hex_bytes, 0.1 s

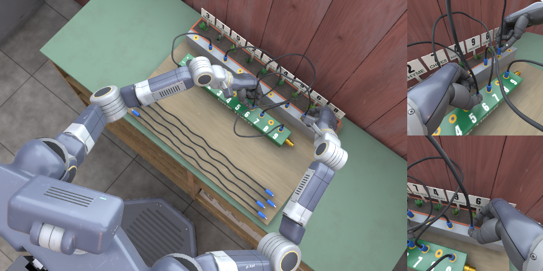R 337 1244 423, -39 84 38, 69 -1 73, 1, tips 16 36 124, 16 59 125, 6 45 63, -10 43 57, -22 41 51. L 172 1273 477, 33 85 -42, -86 8 -51, 5, tips 15 -32 124, 16 -61 125, 7 -44 74, -10 -40 66, -22 -39 59. Base. Camera 1363, 1 96 28, 100 -1 0

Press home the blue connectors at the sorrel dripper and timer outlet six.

7F77F9813800800800FFF800800800800800800800800800800800800800800800800800800800800800F2F8008008008008008007F37FE7FE800800800800800800800800800
